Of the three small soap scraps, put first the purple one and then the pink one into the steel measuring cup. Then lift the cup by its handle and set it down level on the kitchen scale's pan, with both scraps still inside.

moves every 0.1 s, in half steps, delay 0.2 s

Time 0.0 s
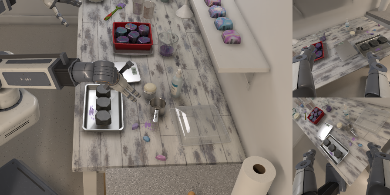C542 R493741534523574564574530439126t500425646i512574647m488574647e456704503 L428746664586549485472520406126t500575645i512426647m488426647e361720654

R498498499 L498498499
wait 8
R499500502t500501500i500499500m500499500
R502510507496500501500t500509500i500491500m500491500
R504522512491500501500t500512500i500488500m500488500
R509534518487500500500t500511500i500489500m500489500
R510542520485500501500t500508499i500490499m500490499
R511546523483502500500t500507500i500489500m500489500
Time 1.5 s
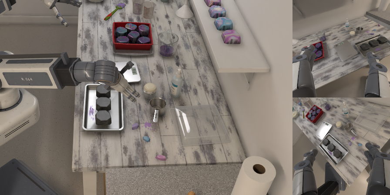C542 R494744535522576561574528438116t500433646i512566647m488566647e457705505 L428746664586549485472520406126t500575645i512426647m488426647e361720654

R511546523483502500500t500506500i500489500m500489500
R511546523485500501500t500506500i500488500m500488500
R511548523485500501500t500507500i500489497m500489497
R511548523485500501500t500507500i500489493m500489493
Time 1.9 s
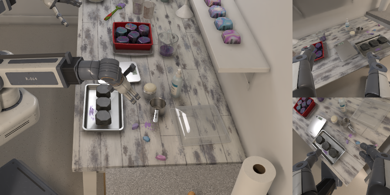C542 R496754540522583552573521435094t500442646i512553647m488553647e459710513 L428746664586549485472520406126t500575645i512426647m488426647e361720654

R511548523485502501500t500508500i500488487m500488487
R510548520485502501500t500509497i500488486m500488486
R510548520485500501500t500509494i500489490m500489490
R510548520485500501500t500509491i500495495m500495495
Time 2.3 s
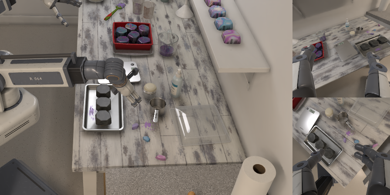C542 R499765545521588542573514433071t500450646i512538640m488538640e461716522 L428746664586549485472520406126t500575645i512426647m488426647e361720654

R510548520487500502500t500510488i500497499m500497499
R508548520487500500500t500511489i500497500m500497500
R508550520487502500500t500510492
R509550518487502500500t500505499i500499500m500499500
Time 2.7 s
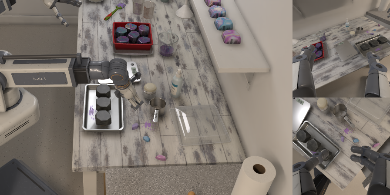C542 R501777549520592532573508432049t500462637i512529631m488529631e464723530 L428746664586549485472520406126t500575645i512426647m488426647e361720654

R509550516489500500500t500501503i500495498m500495498
R507550515489500500500t500494503i500499500m500499500
R507550515489500500500t500502498
R507550517491500501500
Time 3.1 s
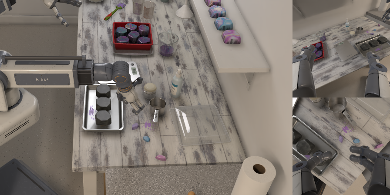C542 R504788553520595524573502431038t500471631i512526630m488526630e466731537 L428746664586549485472520406126t500575645i512426647m488426647e361720654

R507550515491500501500t500505497
R506550513492500499500
R505546510494500500500
R502536507
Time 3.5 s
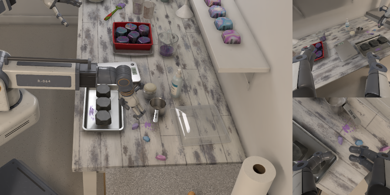C542 R505800556519597517573497431036t500472630i512525631m488525631e469739543 L428746664586549485472520406126t500575645i512426647m488426647e361720654

R502524505498502499500
R499510504
R497500501498500499500
R498498499
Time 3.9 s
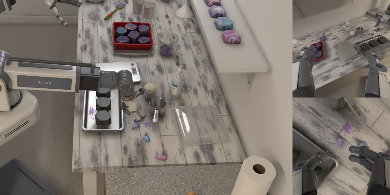C542 R507809558519597513572495431035t500473629i512525631m488525631e470746546 L428746664586549485472520406126t500575645i512426647m488426647e361720654

hold
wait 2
R498496499
R498494499
hold
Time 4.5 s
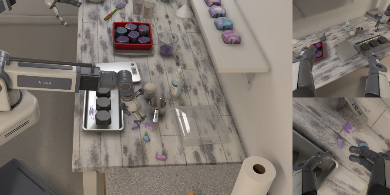C542 R507809558519597512572494431035t500473629i512525631m488525631e470746546 L428746664586549485472520406126t500575645i512426647m488426647e361720654

hold
hold
R502510505496498505500
R509524512493496508500
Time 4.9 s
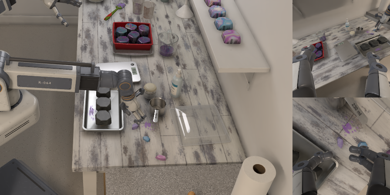C542 R506809558520597512572494431035t500473629i512525631m488525631e470746546 L428746664586549485472520406126t500575645i512426647m488426647e361720654

R513540517490496511500
R513552517488498511500
R511550512494498506500
R505544504497498503500
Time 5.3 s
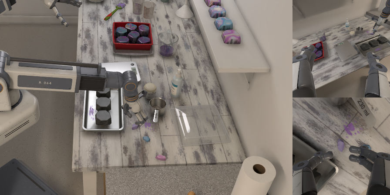C542 R508816561513599507574495433035t500473629i512525631m488525631e475749550 L428746664586549485472520406126t500575645i512426647m488426647e361720654

R502536501
R501528503
R499516502
R500504500
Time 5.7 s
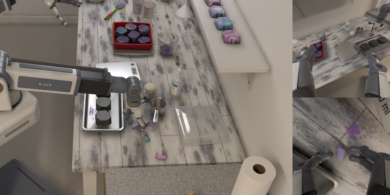C542 R510825562510599504575495434035t500473629i512525631m488525631e480758554 L428746664586549485472520406126t500575645i512426647m488426647e361720654

hold
Rt500500501m500501501
Rt500503501i500496500m500496501
Rt500504501i500495500
Ri500495500
Rt500503501i500495500m500495501
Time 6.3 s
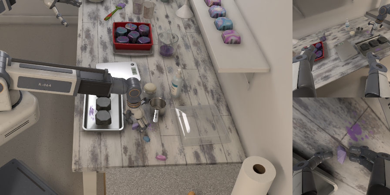C542 R510826562510599504575495434035t500473629i512525631m488525630e480759554 L428746664586549485472520406126t500575645i512426647m488426647e361720654

Rt500503501i500495500m500495501
Ri500495500m500495500
Rt500503500i500495500m500495500
Rt500503500i500495500m500495500
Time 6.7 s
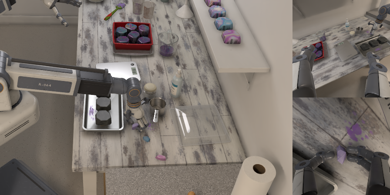C542 R510826562510599504575495434025t500477629i512519631m488520630e480759554 L428746664586549485472520406126t500575645i512426647m488426647e361720654

Rt500503501i500495500
Rt500499501i500495500m500501501
Rt500500501i500500499m500500501
Rt500502499i500499498m500498499
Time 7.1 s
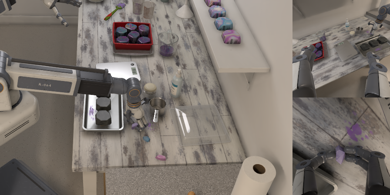C542 R510826562510599504575495434017t500480629i512514631m488516630e480759554 L428746664586549485472520406126t500575645i512426647m488426647e361720654

Ri500499498
Rt500503499i500497499m500497499
hold
Rm500497500
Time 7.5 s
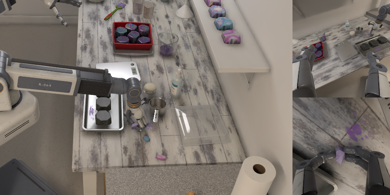C542 R510827562510599504575495434017t500480628i512513630m488516630e480759554 L428746664586549485472520406126t500575645i512426647m488426647e361720654

hold
R498498499
R498486499
R498470499
R501450503503502499500t500504499i500497499m500496499
R504436506503504497500
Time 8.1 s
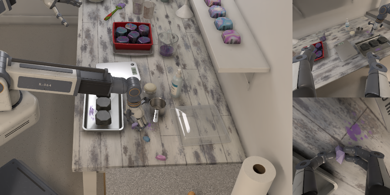C542 R510825562510599504575495434017t500480629i512513631m488515631e480759554 L428746664586549485472520406126t500575645i512426647m488426647e361720654

R514428515505508493500
R526432528508512490500m500496498
R545452546512518485500
R560476559515524480500
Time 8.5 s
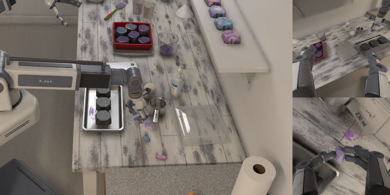C542 R512811565514599507572494431016t500481629i512513631m488515631e479749554 L428746664586549485472520406126t500575645i512426647m488426647e361720654

R566492566518526479500
R566498566518524479500
R556502558515520482500
R545506547510516484500
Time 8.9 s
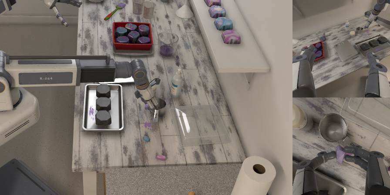C542 R526807578529595514558494419016t500481629i512513631m488515631e483745561 L428746664586549485472520406126t500575645i512426647m488426647e361720654

R531508532508512490500
R520506522505506493500
R509502510
R501500503501500498500
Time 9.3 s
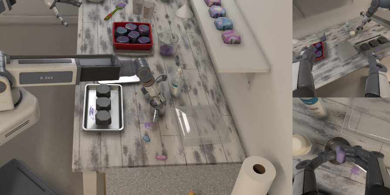C542 R535809587539590517548495412016t500481629i512513631m488515631e487749568 L428746665586549485472520406126t500575645i512426647m488426647e361720654

hold
hold
R496502501t500505498i500495498m500495497
R494510504t500512494i500490495m500490494
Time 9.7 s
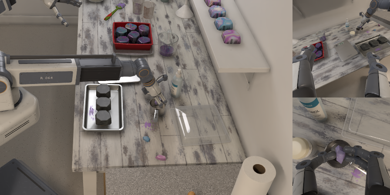C542 R536809588541590517548495412016t500481629i512513631m488515631e488750569 L428746664586549485472520406126t500575645i512426647m488426647e361720654

R494512506t500518489i500485491m500484491
R494510506t500516491i500487493m500487493
R494504504500502500500t500506497i500496498m500495498
R497500501t500499499i500501500m500501500
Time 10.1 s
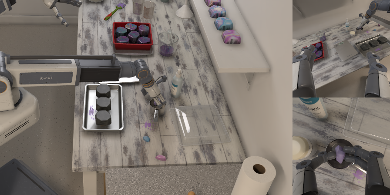C542 R535812589541590517548495412015t500481630i512512631m488514630e487752570 L428746665586549485472520406126t500575645i512426647m488426647e361720654

Rt500497500i500503500m500503500
Rt500496500i500504500m500504500
Rt500495500i500506500m500506500
Rt500493500i500511500m500509500
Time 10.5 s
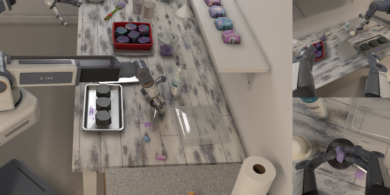C542 R535812590541590517547495412018t500479629i512514631m488516630e487753571 L428746664586549485472520406126t500575645i512426647m488426647e361720654

Rt500496500
hold
hold
hold
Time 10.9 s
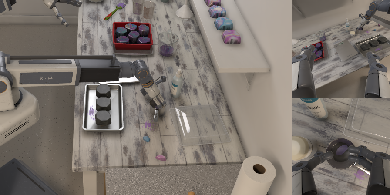C542 R535812590541590517547495412033t500473629i512524631m488524631e487753571 L428746664586549485472520406126t500575645i512426647m488426647e361720654

hold
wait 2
R497490484t500501500
R497482465500504500500
R495478441498510499500
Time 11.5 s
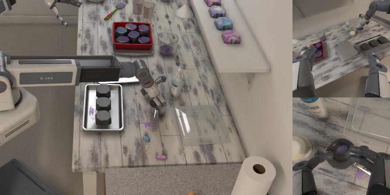C542 R535812589541590517547495412035t500473629i512525631m488525631e487753571 L428746665586549485472520406126t500575645i512426647m488426647e361720654

R496482422496514499500
R494490407496516499500
R493498398496518499500
R493502394496520499500
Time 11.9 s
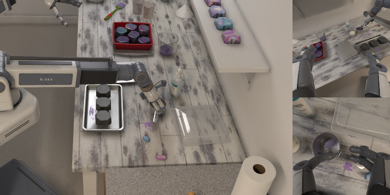C542 R535809575542590512540493409034t500474629i512525631m488525631e485750563 L428746664586549485472520406126t500575645i512426647m488426647e361720654

R495502394496520499500
R494502396496520499500
R492502396494522498500
R493504394494522498500
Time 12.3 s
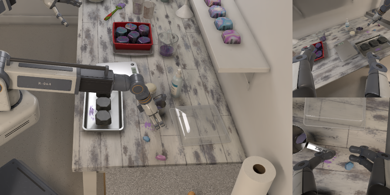C542 R534809552544590504527491404034t500474629i512525631m488525631e482750548 L428746664586549485472520406126t500575645i512426647m488426647e361720654

R494504396496520501500
R494506407496516501500
R496508422496512499500
R495508441498510499500
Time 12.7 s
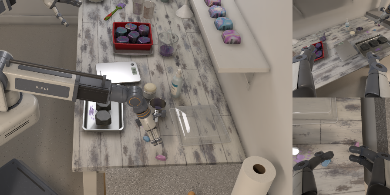C542 R533811530544589494512488401034t500474629i512525631m488525631e481751534 L428746664586549485472520406126t500575645i512426647m488426647e361720654

R497504461498506499500
R498500482
hold
R498498499500502500500
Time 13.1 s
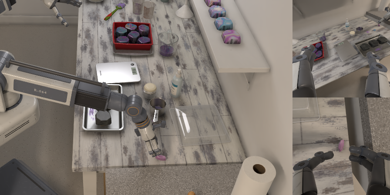C542 R532813518545589491506487401034t500474629i512525631m488525631e480753525 L428746664586549485472520406126t500575645i512426647m488426647e361720654

hold
hold
R501496503501502504500
R506498502500506511500
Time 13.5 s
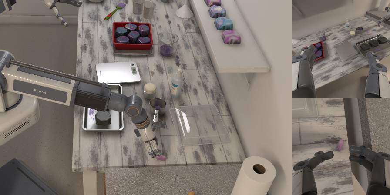C542 R532813518544589490505487401034t500474629i512525631m488525631e480753525 L428746664586549485472520406126t500575645i512426647m488426647e361720654

R509500503502510518500
R511504504505514523500
R514512503506514525500
R515522501506514525500
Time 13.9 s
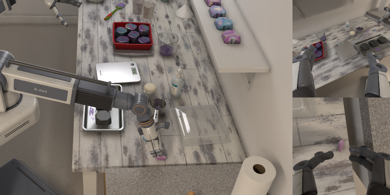C542 R534813519535593489501488401034t500474629i512525631m488525631e486752526 L428746664586549485472520406126t500575645i512426647m488426647e361720654

R513536498504510518500
R512546496501506509500
R508544494501502503500
R506532496
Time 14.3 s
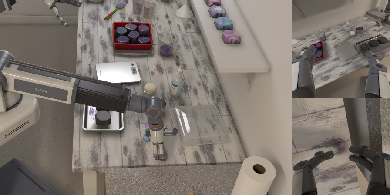C542 R537820519519598490494491401034t500474629i512525631m488525631e499754526 L428746664586549485472520406126t500575645i512426647m488426647e361720654

R501516498
hold
Rt500503501i500495500m500496500
Rt500504501m500495500
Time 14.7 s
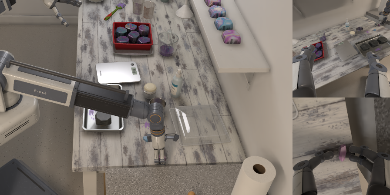C542 R538826518519598490493491401034t500475629i512525631m488525631e502760525 L428746664586549485472520406126t500575645i512426647m488426647e361720654

Ri500494500
R499500497i500494499m500495500
Rt500502500i500494499m500495500
Ri500494499m500495500
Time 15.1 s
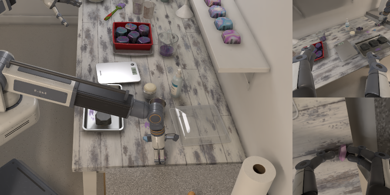C542 R538826518519598490493492401025t500478629i512520631m488521630e502760525 L428746664586549485472520406126t500575645i512426647m488426647e361720654

Rt500503500i500495500m500495500
Rt500503500i500495500m500496500
Rt500504501i500495501m500496501
Rt500504501i500495500m500496501
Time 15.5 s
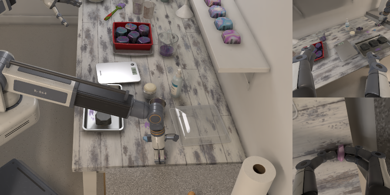C542 R538826518519598490493491401017t500480629i512514630m488516630e502761525 L428746664586549485472520406126t500575645i512426647m488426647e361720654

Rt500499501i500499500m500496501
Ri500500499m500495500
Rt500501500i500498499m500499500
Rt500504498i500497498m500499499
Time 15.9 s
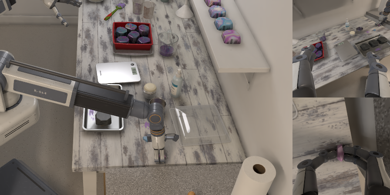C542 R538826518519598490493491401012t500482630i512512631m488512631e502760525 L428746664586549485472520406126t500575645i512426647m488426647e361720654

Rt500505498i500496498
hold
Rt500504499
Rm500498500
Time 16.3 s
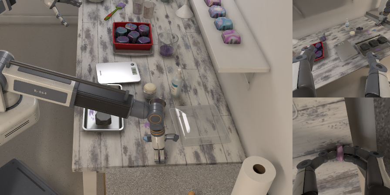C542 R538826518519598490493491401012t500483629i512512631m488512630e502761525 L428746664586549485472520406126t500575645i512426647m488426647e361720654

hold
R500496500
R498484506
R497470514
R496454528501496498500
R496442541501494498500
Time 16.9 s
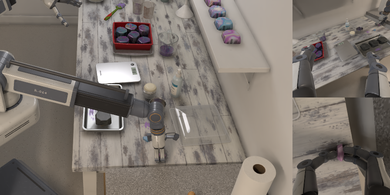C542 R538824519519598490493491401012t500483629i512512631m488512631e502760525 L428746664586549485472520406126t500575645i512426647m488426647e361720654

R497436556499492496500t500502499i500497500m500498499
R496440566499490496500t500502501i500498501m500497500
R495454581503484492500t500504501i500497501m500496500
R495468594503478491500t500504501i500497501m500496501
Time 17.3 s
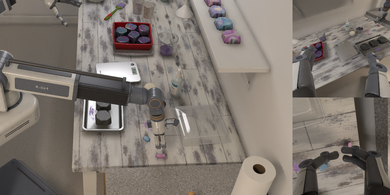C542 R537812529521597491498491400004t500487628i512507629m488509630e500750532 L428746664586549485472520406126t500575645i512426647m488426647e361720654

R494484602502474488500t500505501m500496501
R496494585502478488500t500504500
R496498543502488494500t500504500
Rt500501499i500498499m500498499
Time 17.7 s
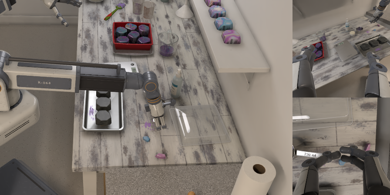C542 R537807549530595496514492401000t500491629i512504630m488505631e495745546 L428746664586549485472520406126t500575645i512426647m488426647e361720654

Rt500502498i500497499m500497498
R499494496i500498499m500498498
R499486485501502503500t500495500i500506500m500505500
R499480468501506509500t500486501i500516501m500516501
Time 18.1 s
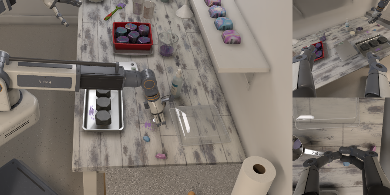C542 R536807552531595498517493402000t500493629i512503630m488503630e493746549 L428746664586549485472520406126t500575645i512426647m488426647e361720654

R501486443503512516500t500481502i500517500m500517500
R504496423503518520500i500517500m500517500
R503508408504520525500t500491501i500511500m500511500
R503518406505520527500
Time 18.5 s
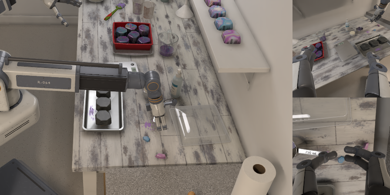C542 R537805543523597498511495401020t500479630i512517630m488517630e497743544 L428746664586549485472520406126t500575645i512426647m488426647e361720654

R502524416507518524500
R502524433504516518500t500500499
R501520454500510511500
R499516472500504506500
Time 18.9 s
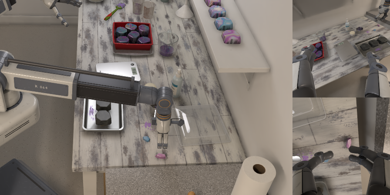C542 R537809525505600500497500400034t500473630i512525630m488525631e508745527 L428746664586549485472520406126t500575645i512426647m488426647e361720654

hold
hold
hold
hold
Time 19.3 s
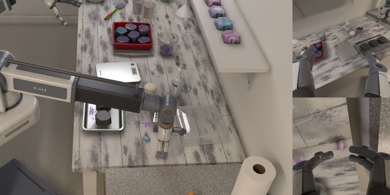C542 R537813520500600500493500400034t500474629i512525630m488525631e512748521 L428746664586549485472520406126t500575645i512426647m488426647e361720654

R501514498
R503532497500498500500
R504546499
R503552499
R500546500
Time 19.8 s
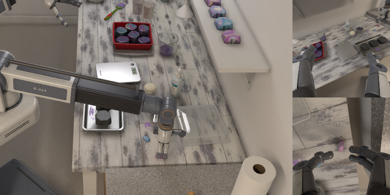C542 R538816519500600500494500400034t500474629i512525630m488525631e513751521 L428746664586549485472520406126t500575645i512426647m488426647e361720654

R498532499
R498516499
hold
Rt500505500i500496501m500496501
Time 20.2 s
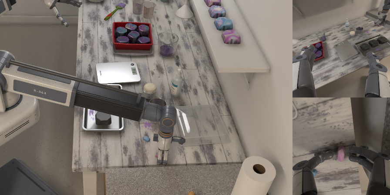C542 R538826519500600500494500400034t500474629i512525630m488525631e514760520 L428746664586549485472520406126t500575645i512426647m488426647e361720654

hold
Rt500505500i500496500
Rt500503500i500495500m500495500
Rt500502500i500495500m500495500
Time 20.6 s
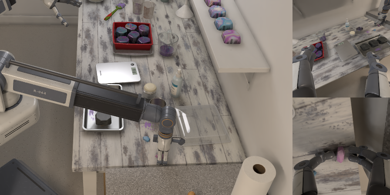C542 R538827519500600500494500400028t500477629i512522630m488522630e514760520 L428746664586549485472520406126t500575645i512426647m488426647e361720654

Rt500502500
Rt500503500i500496500m500496500
Ri500496501m500496501
Rt500503501i500496501m500496501
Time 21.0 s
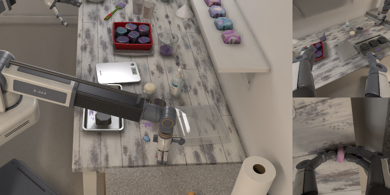C542 R538827519500600500494500400020t500480629i512517630m488517630e514760520 L428746664586549485472520406126t500575645i512426647m488426647e361720654

Rt500503501i500496501m500496501
Rt500504500i500495500m500495500
Rt500499500i500499500m500499500
Rt500501499i500499499m500498499
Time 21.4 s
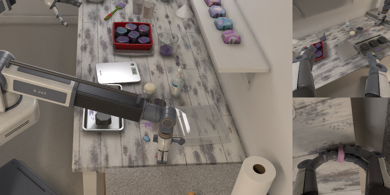C542 R538827519500600500494500400014t500483630i512513631m488514631e514760520 L428746664586549485472520406126t500575645i512426647m488426647e361720654

Rt500503498i500498498m500498498
hold
Rm500497499
Ri500497499
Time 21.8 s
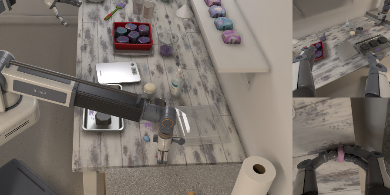C542 R538827519500600500494500400013t500483629i512513630m488513630e514760520 L428746664586549485472520406126t500575645i512426647m488426647e361720654

hold
hold
R497490501
R497482501
